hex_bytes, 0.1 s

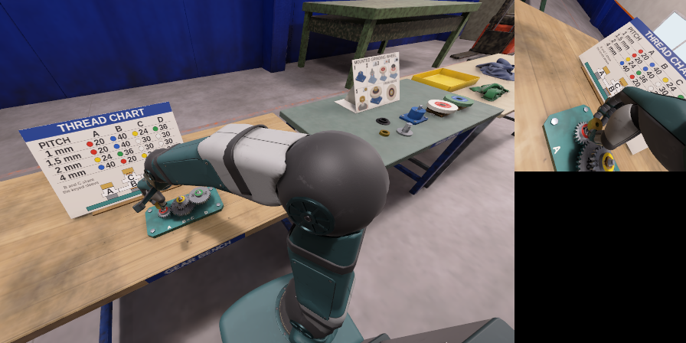R -306 486 357, 0 100 0, -83 0 55, 19, tips 15 31 124, 21 66 125, 4 64 124. Base. Camera 1446, 0 70 72, 100 0 0

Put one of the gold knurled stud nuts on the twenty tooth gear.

7FE7E6845800800800F45800800800800800800800800800800800800
